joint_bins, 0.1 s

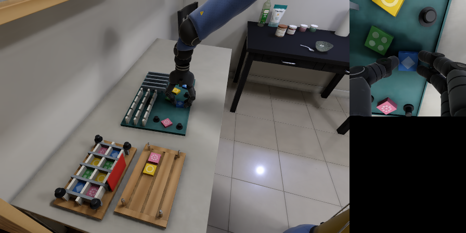R joints 37 127 -98 91 -35 28 -54, 5 -1031 31, 1 0 -100, -51 86 0, 34, tips 0 -28 176, 15 28 178, -15 28 178. Torso joints 623. Base. Camera 598 -643 623, -58 -41 -70, -60 80 3

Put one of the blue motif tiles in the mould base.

127 129 130 129 127 129 128 32 128 128 128 128 128 128 128 128 128 128 128 128 128
